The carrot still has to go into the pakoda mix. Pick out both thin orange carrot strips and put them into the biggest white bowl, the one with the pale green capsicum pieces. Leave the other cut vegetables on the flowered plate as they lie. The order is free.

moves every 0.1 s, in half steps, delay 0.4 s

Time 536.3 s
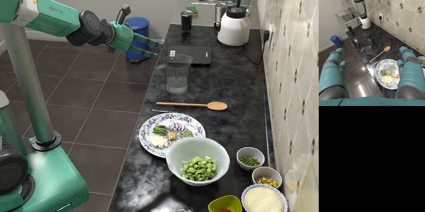C538 R485626497552550570574515435126t518426647i518574647m482574647r482426647e409558404

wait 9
R502502500t500501500i500499500m500499500r500501500
R508514498500504504500t500512500i500488500m500488500r500512500
R516530493502510510500
R526548491503516514500t500510499i500490499m500490499r500510499
R531560488503520516500t500506499i500490499m500490499r500510499
R533566486503522518500t500506500i500489500m500489500r500511500
R533566486505524518500t500506500i500488500m500488500r500512500
R531566484503526516500t500506500i500488498m500488498r500512498
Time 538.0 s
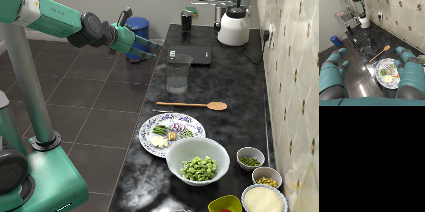C538 R488631496553552567570519431107t518438647i518561647m482561647r482439647e411559406

R531566486503528516500t500507500i500489495m500489495r500511495
R529566487501528514500t500508500i500494497m500494497r500506497
R529568487501530514500t500509499i500497497m500497497r500503497
R527568487499530514500t500509494
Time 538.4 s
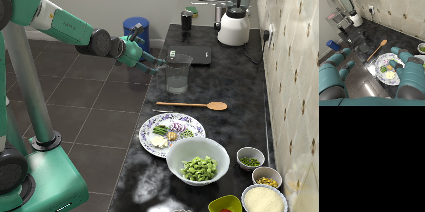C538 R495644493556557560555528422085t518446646i518547646m482547646r482453646e418561413

R525568489499532514500t500503500i500490497m500490497r500510497
R523570489499534514500t500502497i500500499m500500499r500500499
R523572489497536514500t500502498i500502500m500502500r500498500
R521570489497536514500t500502497
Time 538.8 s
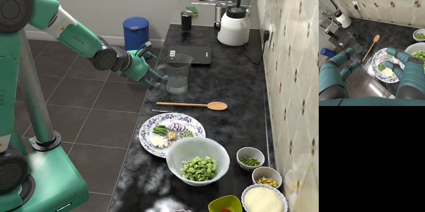C538 R500657490561562549536533413067t518457645i518540642m482540642r482460642e425564421

R520568491497536512500
R516566491495536512500
R514564491495534512500
R510554494495530510500
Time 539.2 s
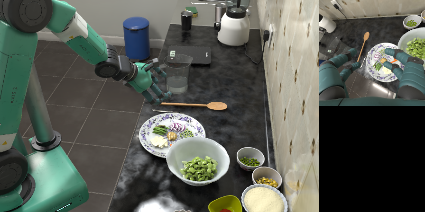C538 R505671487564569533512534407063t518460642i518539641m482539641r482461641e432570430

R506540496496522508500
R502520498498512504500
hold
R500500498500502500500
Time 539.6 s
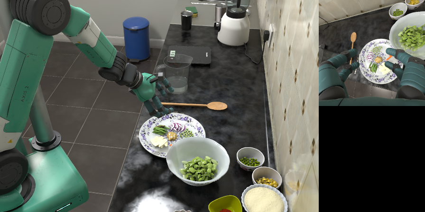C538 R508684485564575516488531406064t518460641i518540641m482540641r482460641e438577440

hold
hold
hold
R504512496496508500500t500506496i500488489m500488489r500512489
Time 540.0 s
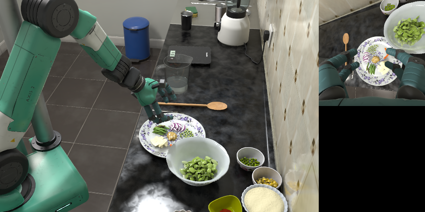C538 R508686485564576512482530406064t518460641i518540641m482540641r482460641e439578442

R508528494494518502500t500512489
R512544493490528504500i500490492m500490492r500510492
R512550491488534507500t500506494i500492497m500492497r500508497
R509554490486538507500t500502499i500489500m500489500r500511500
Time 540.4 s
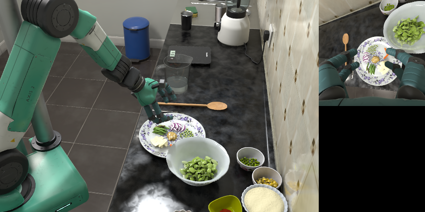C538 R508686485564576512482530406063t518460641i518539641m482539641r482461641e439579442

R507556488486540509500t500503500i500495500m500495500r500505500
R509554490485540511500t500506500i500495500m500495500r500505500
R508554492485538511500i500496500m500496500r500504500
R502554494485538511500t500504500
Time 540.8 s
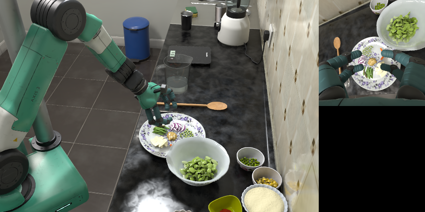C538 R510695482562579494463523410036t518472631i518525631m482525631r482475631e443587450

R498556494484536509500t500504500
R505562486487530511500t500505500
R517566477491522510500t500501499i500498499m500498499r500502499
R523554477496510508500t500502498i500495497m500495497r500505497
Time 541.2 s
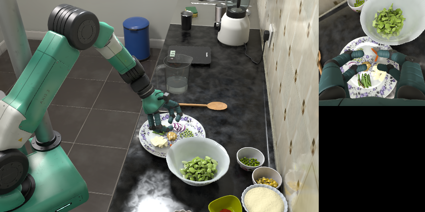C538 R511705480552581471439511421024t518478631i518518631m482518631r482482631e449600459

R521534483502502504500t500501500i500501500m500501500r500499500
R512514493i500502501m500502501r500498501
Rt500501501
hold
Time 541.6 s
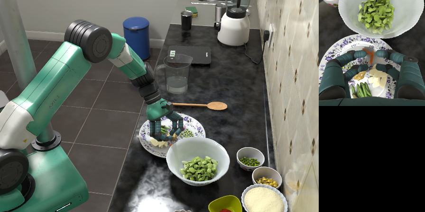C538 R513719476538581456425500434017t518482630i518515630m482515630r482485630e456612463

R500500500
hold
R502502498
R504506498
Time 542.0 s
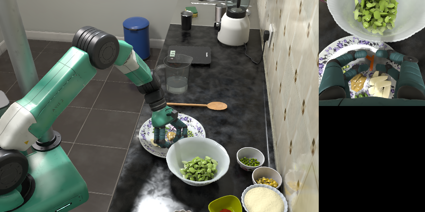C538 R514721475538582457425500433017t518483631i518516631m482516631r482484631e458613463

R504510498
R506512498
R504510498
R502510498
R500510500
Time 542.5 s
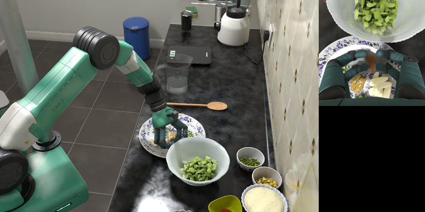C538 R515722474538582457425500433017t518483631i518516631m482516631r482484631e458614463

R500510500
R500510500
R500508500
R500500500
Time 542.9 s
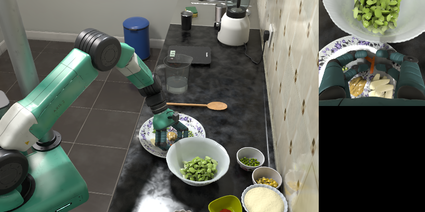C538 R515724474538582457425500433017t518483631i518516631m482516631r482484631e459615463

hold
hold
hold
hold
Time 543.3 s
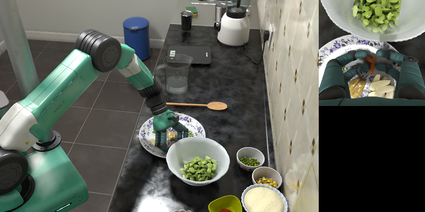C538 R516724474538582458425500433017t518483631i518516631m482516630r482484630e459616463

R500500500
Rt500506500i500495500m500495500r500505500
hold
Rt500505500i500495500m500495500r500505500
Rt500504500i500495500m500495500r500505500
Ri500495500m500495500r500505500
Rt500503500i500495500m500495500r500505500
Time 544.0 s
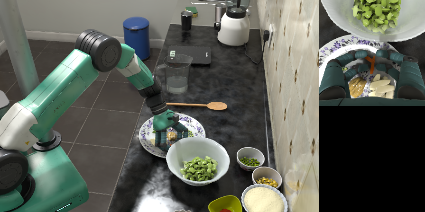C538 R516724474538582457425500433012t518487631i518514631m482514631r482486631e459616463

Rt500504500i500495500m500495500r500505500
Rt500502499i500499499m500499499r500501499
R500498500t500501498i500497497m500496497r500504497
R496494502t500500498i500497497
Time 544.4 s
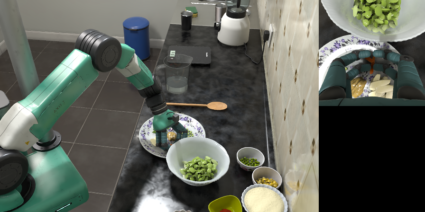C538 R516724474538582457425500433001t518491631i518508631m482509631r482491631e459616463

R492486508
R487482515i500498499
R485476519
R485468517
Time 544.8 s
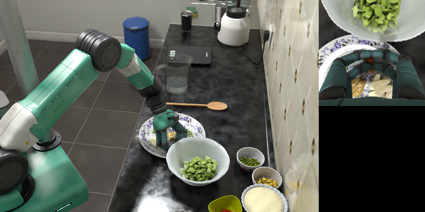C538 R515723474538582457425500433000t518493630i518506630m482508631r482492631e459615463

R487462513
R490462508
R494470506
hold
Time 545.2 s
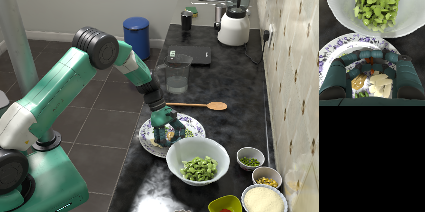C538 R513720477538582457425500433000t518492630i518506630m482508631r482492631e456613464

hold
R502500500
hold
hold
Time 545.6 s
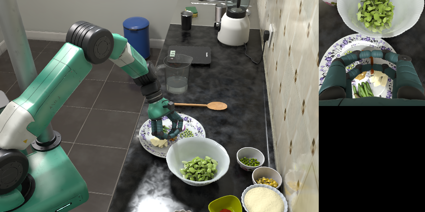C538 R511713478538582457425500433000t518492630i518506630m482508631r482492631e454609463

hold
R501478490500498500500
R507456480502496500500
R522438459504496500500
R537440438506496502500
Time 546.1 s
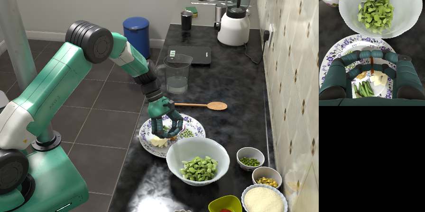C538 R512713478538582457425500433000t518492630i518506630m482508631r482492631e454609463

R550458419504496502500
R556482411504496502500
R556518411502496504500
R554546421502496504500
